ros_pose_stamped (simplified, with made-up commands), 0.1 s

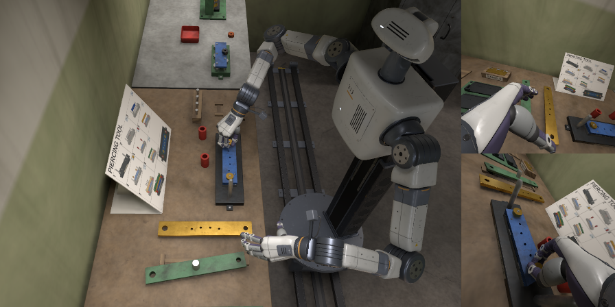R 477 -218 71, 0 0 -100, 88 47 0, 2, tips 30 42 119, 23 57 124, 6 62 124, -10 43 56, -22 42 51. L 520 254 228, 7 -77 -64, -100 -9 0, 96, tips 15 12 123, 21 -106 124, 4 -106 125, -13 -107 122, -28 -104 102. Base. Camera 788 675 1219, -21 -58 -79, -96 28 4
right_pose: {position: {x: 0.4766, y: -0.2178, z: 0.0713}, orientation: {x: -0.517, y: -0.856, z: 0.000, w: 0.003}}
right_gripper: {position: 0.0023}
right_thumb: {thumb_x: 0.0295, thumb_y: 0.0421, thumb_z: 0.1192}
right_index: {index_x: 0.0229, index_y: 0.0567, index_z: 0.1239}
right_middle: {middle_x: 0.0063, middle_y: 0.0621, middle_z: 0.1243}
right_ring: {ring_x: -0.0101, ring_y: 0.0432, ring_z: 0.0558}
right_little: {little_x: -0.0220, little_y: 0.0421, little_z: 0.0509}
left_pose: {position: {x: 0.5198, y: 0.2538, z: 0.2276}, orientation: {x: 0.667, y: -0.611, z: 0.313, w: 0.288}}
left_gripper: {position: 0.0960}
left_thumb: {thumb_x: 0.0150, thumb_y: 0.0120, thumb_z: 0.1231}
left_index: {index_x: 0.0211, index_y: -0.1056, index_z: 0.1242}
left_middle: {middle_x: 0.0040, middle_y: -0.1062, middle_z: 0.1253}
left_ring: {ring_x: -0.0125, ring_y: -0.1069, ring_z: 0.1215}
left_little: {little_x: -0.0281, little_y: -0.1044, little_z: 0.1022}
base: {forward: 0.0000, left: 0.0000, turn_left: 0.000}

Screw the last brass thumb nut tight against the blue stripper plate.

right_pose: {position: {x: 0.4762, y: -0.2240, z: 0.0718}, orientation: {x: -0.519, y: -0.855, z: 0.003, w: 0.001}}
right_gripper: {position: 0.0000}
right_thumb: {thumb_x: 0.0189, thumb_y: 0.0522, thumb_z: 0.1149}
right_index: {index_x: 0.0215, index_y: 0.0463, index_z: 0.1195}
right_middle: {middle_x: 0.0053, middle_y: 0.0507, middle_z: 0.1188}
right_ring: {ring_x: -0.0100, ring_y: 0.0428, ring_z: 0.0558}
right_little: {little_x: -0.0216, little_y: 0.0419, little_z: 0.0511}
left_pose: {position: {x: 0.5190, y: 0.2522, z: 0.2287}, orientation: {x: 0.667, y: -0.612, z: 0.313, w: 0.287}}
